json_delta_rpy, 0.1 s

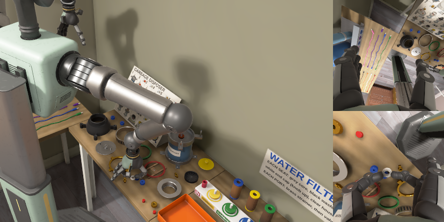R 177 -356 63, 0 1 -100, -46 89 1, 15, tips 0 -20 129, 23 88 140, 0 13 131, -23 86 141. L 476 236 473, 0 0 -100, 0 -100 0, 126, tips 0 76 145, 23 -74 147, 0 -74 147, -23 -74 147. Base. Camera -635 -915 1201, 71 36 -60, 50 -86 7

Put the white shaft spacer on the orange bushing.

{"right": {"position": {"x": 16.5, "y": -4.6, "z": 15.0}, "rotation": {"roll": 0.1, "pitch": -0.1, "yaw": 2.7}, "grip": 0.00, "index": {"index_x": 0.0, "index_y": -2.5, "index_z": 1.1}, "ring": {"ring_x": 0.0, "ring_y": -1.0, "ring_z": 0.2}}}
